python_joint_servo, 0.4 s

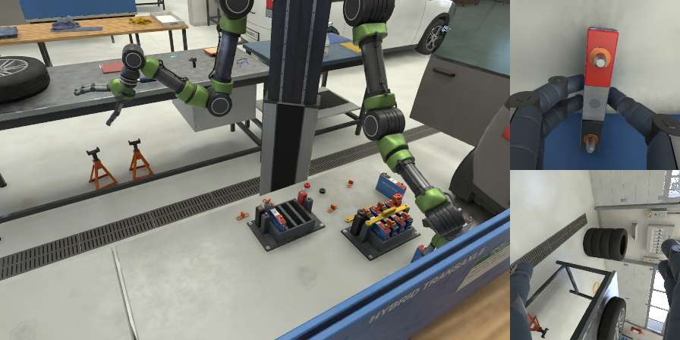R joints 61 5 126 0 -109 -1, 337 -671 389, 44 -76 -47, 24 -41 88, 126, tips 0 -75 146, 12 74 147, -12 74 147. L joints 31 28 47 -40 -82 -77, 499 549 73, 0 0 -100, -58 81 0, 16, tips 0 17 145, 12 -16 146, -12 -16 146. Torso joints 841. Base. Camera 1259 94 911, -79 -15 -60, -20 98 3
right.servo_j([1.060, 0.085, 2.196, 0.003, -1.898, -0.013])
right.gripper.move(0.126)
right.move_thumb(0.000, -0.075, 0.146)
right.move_index(0.012, 0.074, 0.147)
right.move_middle(-0.012, 0.074, 0.147)
left.servo_j([0.534, 0.492, 0.824, -0.700, -1.431, -1.337])
left.gripper.move(0.016)
left.move_thumb(0.000, 0.017, 0.145)
left.move_index(0.012, -0.016, 0.146)
left.move_middle(-0.012, -0.016, 0.146)
torso.move(0.841)
base.move(0.000, 0.000, 0.000)

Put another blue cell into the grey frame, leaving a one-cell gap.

right.servo_j([1.063, 0.084, 2.195, 0.004, -1.897, -0.015])
left.servo_j([0.474, 0.366, 1.177, -0.610, -1.815, -1.106])
left.gripper.move(0.002)
left.move_thumb(0.000, -0.001, 0.137)
left.move_index(0.012, -0.002, 0.141)
left.move_middle(-0.012, -0.003, 0.141)
